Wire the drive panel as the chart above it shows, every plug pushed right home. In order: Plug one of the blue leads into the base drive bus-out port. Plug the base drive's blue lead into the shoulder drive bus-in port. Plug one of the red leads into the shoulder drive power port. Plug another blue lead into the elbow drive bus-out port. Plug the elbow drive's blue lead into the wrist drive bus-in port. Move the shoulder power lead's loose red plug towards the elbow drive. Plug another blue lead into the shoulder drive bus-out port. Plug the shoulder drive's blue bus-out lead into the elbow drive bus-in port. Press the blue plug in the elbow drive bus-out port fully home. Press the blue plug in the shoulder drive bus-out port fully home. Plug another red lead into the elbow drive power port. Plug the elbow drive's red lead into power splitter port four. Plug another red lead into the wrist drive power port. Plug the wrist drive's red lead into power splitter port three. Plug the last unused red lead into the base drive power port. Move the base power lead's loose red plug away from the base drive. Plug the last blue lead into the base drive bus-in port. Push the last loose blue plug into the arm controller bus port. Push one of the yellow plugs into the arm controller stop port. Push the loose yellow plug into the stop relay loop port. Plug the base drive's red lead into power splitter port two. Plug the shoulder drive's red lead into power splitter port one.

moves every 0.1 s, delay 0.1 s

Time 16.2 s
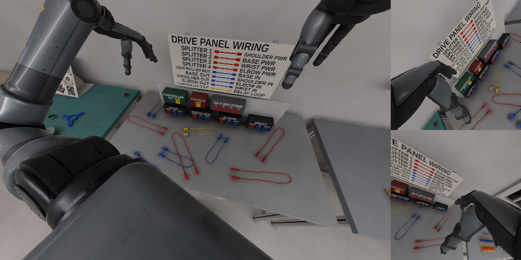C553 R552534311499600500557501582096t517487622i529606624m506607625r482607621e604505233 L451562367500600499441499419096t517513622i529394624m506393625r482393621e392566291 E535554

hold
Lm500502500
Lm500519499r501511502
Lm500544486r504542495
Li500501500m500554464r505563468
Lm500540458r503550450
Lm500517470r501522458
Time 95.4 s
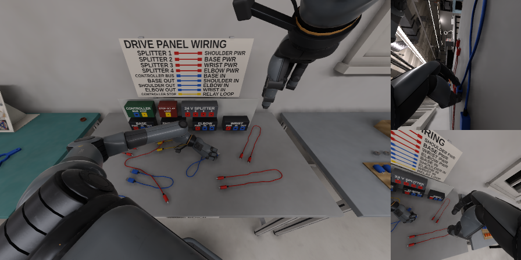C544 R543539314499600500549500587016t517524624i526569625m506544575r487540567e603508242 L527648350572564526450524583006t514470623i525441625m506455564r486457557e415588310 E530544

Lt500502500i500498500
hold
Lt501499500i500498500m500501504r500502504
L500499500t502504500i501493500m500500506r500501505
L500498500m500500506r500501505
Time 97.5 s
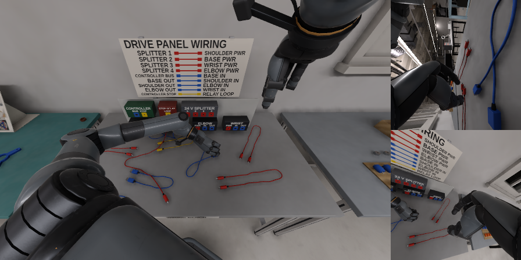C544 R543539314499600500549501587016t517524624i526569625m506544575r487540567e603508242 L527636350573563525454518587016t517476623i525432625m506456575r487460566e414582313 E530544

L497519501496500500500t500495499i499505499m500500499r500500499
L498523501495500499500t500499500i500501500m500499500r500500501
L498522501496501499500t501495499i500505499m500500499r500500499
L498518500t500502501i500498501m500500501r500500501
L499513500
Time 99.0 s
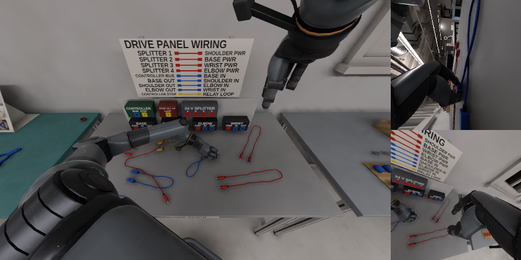C544 R543539314499600500549500587016t517524624i526569625m506544575r487540567e603508242 L526648350574563521456524586004t515468624i525440625m506456575r487460567e418590312 E530544

Lt503492498i500507497m500500498r500500498
Lt503488496i499512495m500500497r500500497
Lt503487496i499514494m500500497r500500497
Lt503487496i499515494m500500497r500500497
Lm500500497r500500497
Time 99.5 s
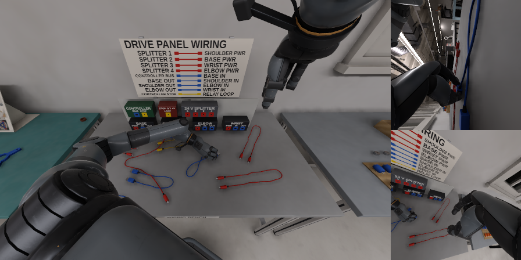C544 R543539314499600500549500587016t517524624i526569625m506544575r487540567e603508242 L526648350575563520456524586002t515466623i525441625m506456572r487460564e418590312 E530544

Li499514495m500500497r500500497
L499502501
Lm500500497r500500497
Lt503485495i498517493m500500497
L499499501t504480493i498522490m500500497r500499497
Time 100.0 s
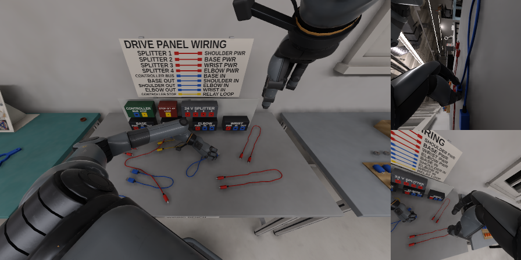C544 R543539314499600500549500587016t517524624i526569625m506544575r487540567e603508242 L526648350575563520456524586002t515466623i525441625m506456568r487459560e418590312 E530544

L499495501500499501500t504479493i498523490m500500497e497493502
L500485501500497500500t505482494i498520492m500499498e492487502
L501476502500494500500t506489497i499513495m500499498r500499499
L501473507499484500500t507491498i499510497
L502475514499473499500i499510496r500499499
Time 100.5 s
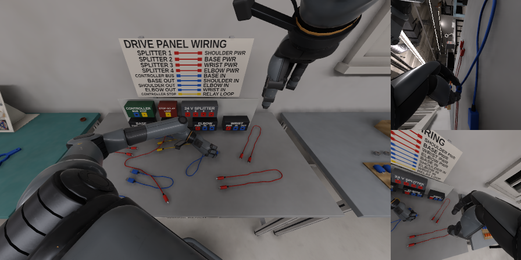C544 R543539314499600500549501587016t517524624i526569625m506544575r487540567e603508241 L526642351573564524451524584001t512466623i524442625m506455564r487458557e415585312 E530544

L502482519499468498500t505487496i499512495e483472498
L503491520499468498500t504485495i499515494
L503496518499473498500t504482494i499517493
L503498514499479497500t504481494i498519492
L502500513499482498500t505479493i498521491e518463521
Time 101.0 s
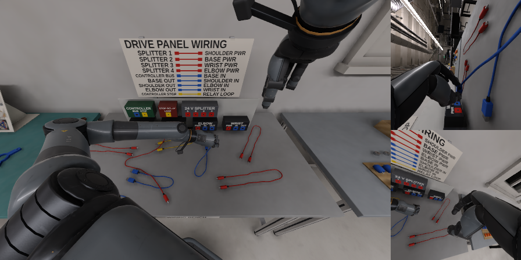C544 R543539314499600500549500587016t517524624i526569625m506544575r487540567e603508242 L527634362553564556417527548002t514466623i524442625m506455563r486457556e410569314 E530544

L501502515500480499500t506478492i498522490
L501503520500475499500i498521490
L501504525499470499500
L502507529499470499500
L502509529500476499500
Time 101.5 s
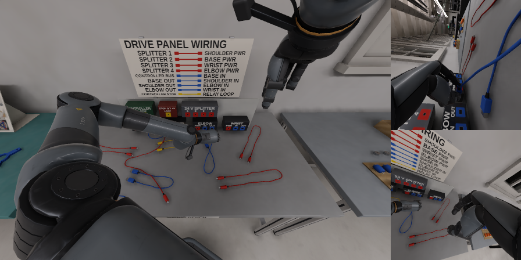C544 R543539314499600500549500587016t517524624i526569625m506544575r487540567e603508242 L527635372527563573405531508001t512466623i524443625m506455563r486457556e421557324 E530544

L502510525500487500500
L501508518500495500500
L500504509t508482494i499517492
Lt507489497i499511496
Lt507490498i499510497
